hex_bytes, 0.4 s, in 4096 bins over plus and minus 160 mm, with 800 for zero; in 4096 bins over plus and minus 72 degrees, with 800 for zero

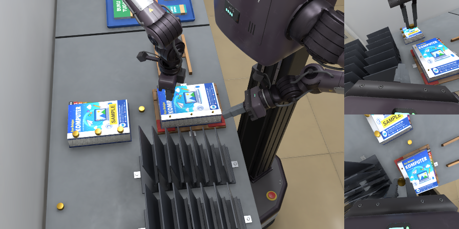R -2 1053 831, 1 100 0, 22 0 97, 20. L 176 1079 768, -86 51 -9, 11 36 93, 0. Base. Camera 1252, 0 82 58, 100 0 0

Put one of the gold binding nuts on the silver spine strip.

8027F59F57FE808676FFF7FD7FB802800800800FFF7FF7FC7FF
